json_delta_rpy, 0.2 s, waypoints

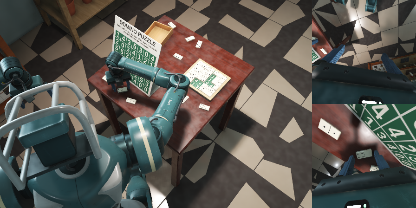R 492 -203 748, 0 0 -100, -9 -100 0, 58. L 395 131 960, 0 0 -100, 0 100 0, 110. Base. Camera -295 -178 1879, 49 -12 -86, -31 -95 -4

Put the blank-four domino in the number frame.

{"right": {"position": {"x": -1.0, "y": -1.5, "z": -9.8}, "rotation": {"roll": 0.0, "pitch": 0.0, "yaw": -0.1}}, "left": {"position": {"x": 0.1, "y": -0.1, "z": 0.0}}, "base": {"forward": -0.1, "left": -0.1, "turn_left": 0.0}}
